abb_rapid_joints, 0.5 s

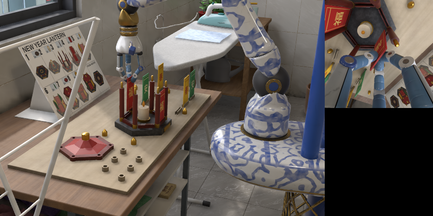R joints -6 24 -20 90 10 70 -5, 522 -66 179, -4 3 -100, 98 -19 -4, 1, tips 0 -10 147, 6 5 146, -6 5 146. Torso joints 466. Base. Camera 187 1442 671, 14 -92 -36, -99 -16 3
MoveAbsJ [-5.6,24.0,-19.5,89.8,9.7,70.2,-4.9], vmax, fine, tool0;
g_MoveTo 1.1;
Set_thumb [0.0,-10.1,146.7];
Set_index [6.1,4.6,146.3];
Set_middle [-6.5,4.6,146.3];
Set_torso [465.9];
Set_base [0.0,0.0,0.0];

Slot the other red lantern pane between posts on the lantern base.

MoveAbsJ [-6.0,24.8,-19.6,89.0,9.1,70.1,-4.2], vmax, fine, tool0;
g_MoveTo 0.0;
Set_thumb [0.0,-2.7,143.2];
Set_index [-1.6,-0.3,141.7];
Set_middle [0.9,-0.9,141.8];
Set_base [0.1,0.0,0.0];
